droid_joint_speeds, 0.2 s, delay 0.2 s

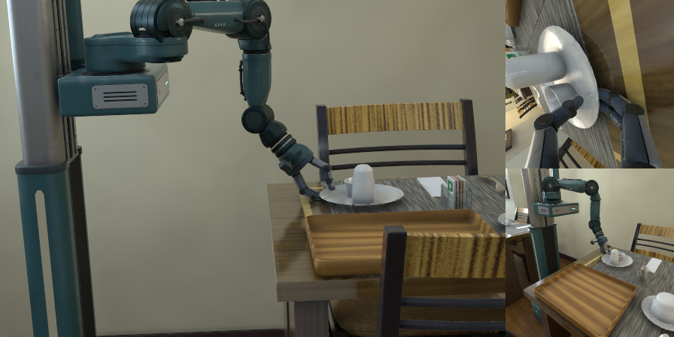R joints 36 -81 84 98 -119 44 2, 511 57 24, 65 -21 -73, -69 22 -68, 16, tips 0 -15 122, 10 15 123, -10 15 123. Torso joints 766. Camera 350 -1763 495, 0 98 -22, 100 -1 -4

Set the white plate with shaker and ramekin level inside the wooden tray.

[-0.01, 0.04, 0.01, -0.03, 0.00, -0.01, -0.03, 0.83, 0.000, 0.000, 0.000, 0.000, 0.000, 0.000, 0.000, 0.000, 0.000, 0.000]
